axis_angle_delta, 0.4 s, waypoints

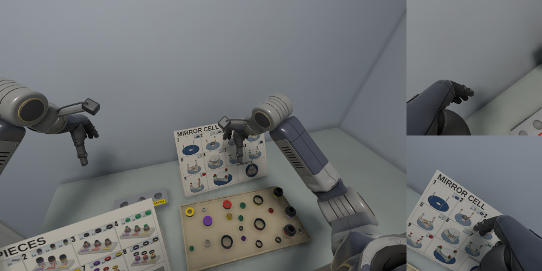R 531 -229 298, 0 5 -100, 100 1 0, 96, tips 15 -12 123, 24 105 124, 6 106 125, -10 40 66, -21 39 60. L 568 210 364, 0 0 -100, -100 0 0, 96, tips 15 12 123, 21 -106 124, 4 -106 125, -13 -107 122, -28 -104 102. Base. Camera 118 -21 716, 75 -19 -63, -24 -97 0

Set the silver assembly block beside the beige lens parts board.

right position: 0.9 12.9 -7.1; rotation: 0.99 0.03 0.15 9.2; thumb: 0.0 0.0 0.0; index: 0.0 0.0 0.0; middle: 0.0 0.0 0.0; ring: 0.0 0.0 0.0; little: 0.0 0.0 0.0
left position: 0.0 0.1 0.0; rotation: -0.38 -0.91 -0.17 0.1
base: 0.0 0.0 0.0
